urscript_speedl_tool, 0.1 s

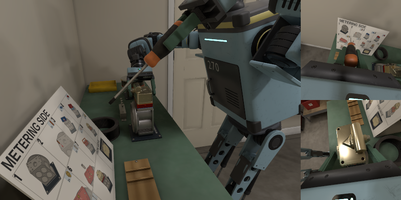R -41 258 790, 13 73 -67, -98 -2 -20, 92. L 34 23 386, -72 68 -15, -21 0 98, 29. Base. Camera 1276, -1 35 94, 100 3 0

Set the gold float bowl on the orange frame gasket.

speedl(in_tool([0.041, 0.000, -0.065, 0.00, 0.00, 0.00]), a=5) # right
rq_move(42) # right
speedl(in_tool([0.000, 0.000, 0.000, 0.00, 0.00, 0.00]), a=5) # left
rq_move(229) # left
set_base([0.000, 0.000, 0.00])
